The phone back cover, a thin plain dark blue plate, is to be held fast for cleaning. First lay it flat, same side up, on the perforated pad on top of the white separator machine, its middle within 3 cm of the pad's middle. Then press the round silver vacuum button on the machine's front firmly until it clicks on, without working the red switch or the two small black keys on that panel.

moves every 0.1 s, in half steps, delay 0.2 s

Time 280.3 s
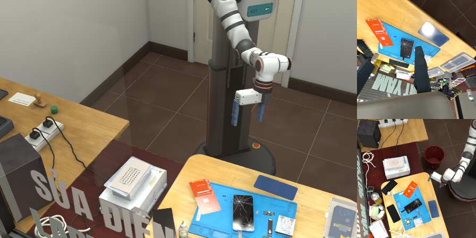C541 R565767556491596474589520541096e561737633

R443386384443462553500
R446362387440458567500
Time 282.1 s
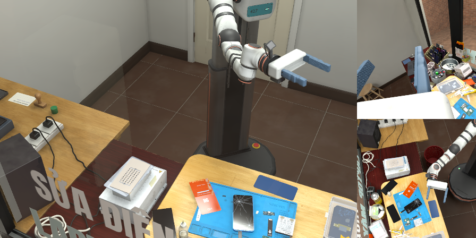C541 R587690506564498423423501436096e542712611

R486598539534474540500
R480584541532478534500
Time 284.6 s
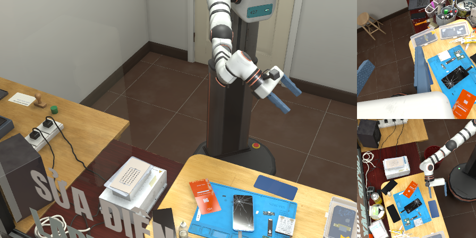C541 R582727520571556457448500415096e534708609

R502538504e500536498
R502542504e502538498
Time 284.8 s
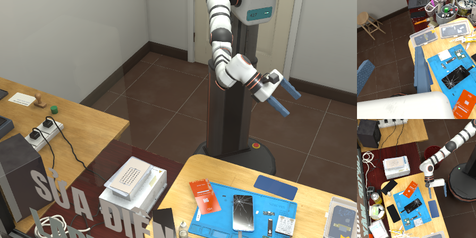C541 R582731520571556457448500415096e534712609

R502540504e500536500
R502532504e500532498
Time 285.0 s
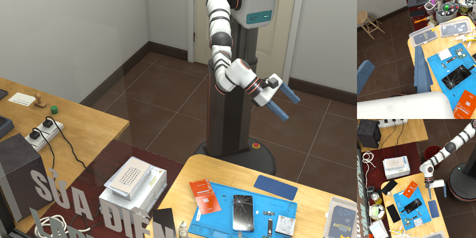C541 R582735520571556457448500415096e534714609

R502530504e500530498
R502530504e500530498
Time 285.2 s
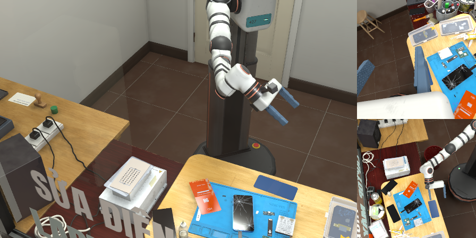C541 R582739520571556457448500415096e534719609

R502530504e500530498
R502530504e500530498
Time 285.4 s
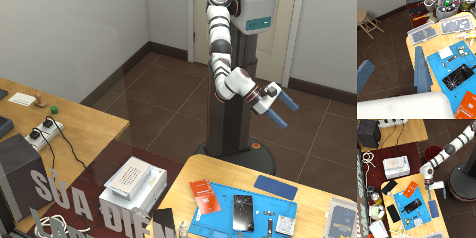C541 R582743520571556457448500415096e534722609

R500528504e500528498
R500526502e500526498
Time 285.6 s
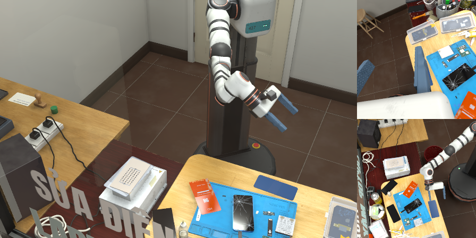C541 R582747520571556457448500415096e534727609

R502532502e500532498
R502540504e500540500
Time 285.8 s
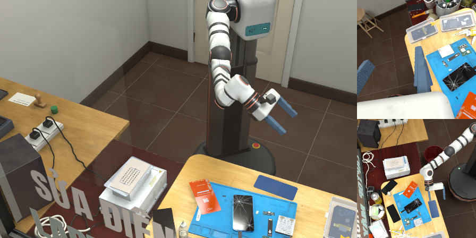C541 R582750520571556457448500415096e534729609

R502538504e500538500
R502532504e500534498
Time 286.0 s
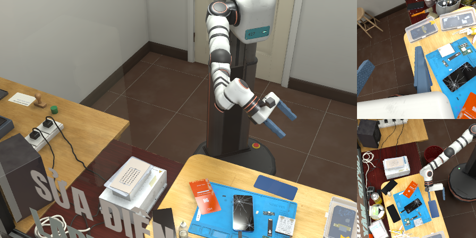C541 R582754520571556457448500415096e534733609

R502532504e500534498
R502534504e500534500
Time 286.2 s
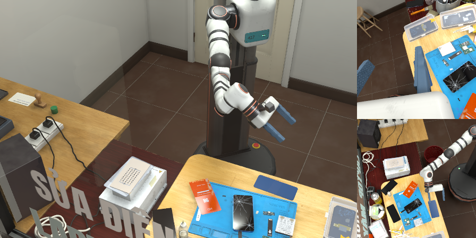C541 R582758520571556457448500415096e534737609

R500532504e500532500
R500530504e500530498
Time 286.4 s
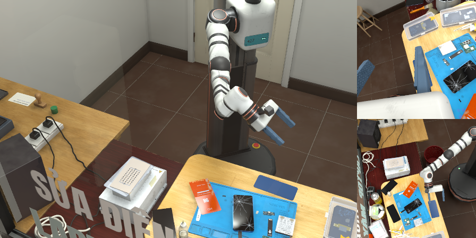C541 R582762520571556457448500415096e534741609

R502530504e500530498
R502528502e500528498
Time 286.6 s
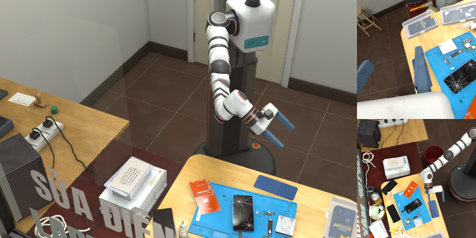C541 R582766520571556457448500415096e534745609

R502532502e500532498
R502536504e500538498
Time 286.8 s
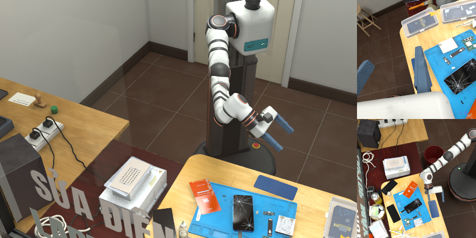C541 R582769520571556457448500415096e534748609

R502538504e500538500
R500534504e500534500
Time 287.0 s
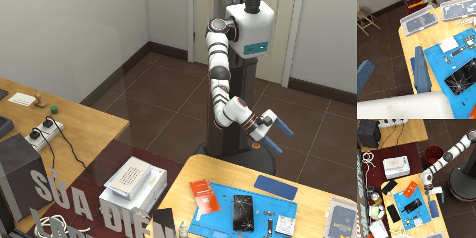C541 R582773520571556457448500415096e534752609

R502530504e500530498
R502530504e500530498
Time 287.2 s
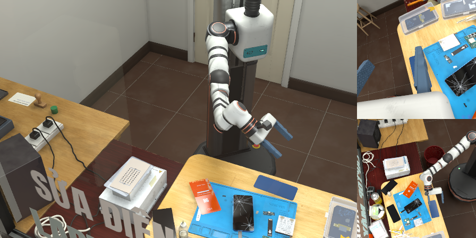C541 R582777520571556457448500415096e534756609

R502530502e500530498
R500532502e500534498
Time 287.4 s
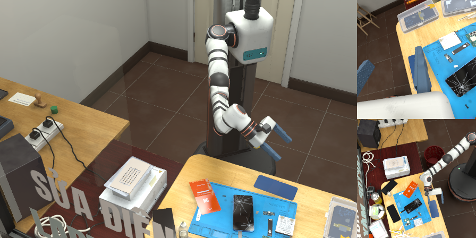C541 R582781520571556457448500415096e534760609

R500538504e500540498
R502538504e500538500
